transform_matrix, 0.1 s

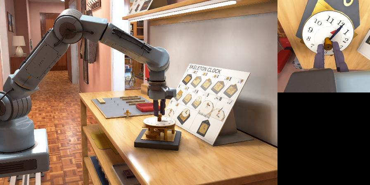R 577 -235 115, 0 -1 -100, 97 25 0, 19. Base. Camera 168 -1188 387, 33 93 -19, 94 -33 0
matrix: -0.254 0.967 0.003 0.577 0.967 0.254 -0.005 -0.235 -0.006 0.002 -1.000 0.115; gripper: 0.019
base: 0.000 0.000 0.000

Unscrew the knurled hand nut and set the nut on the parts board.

matrix: -0.645 0.764 0.005 0.578 0.764 0.645 -0.004 -0.241 -0.006 0.002 -1.000 0.115; gripper: 0.000
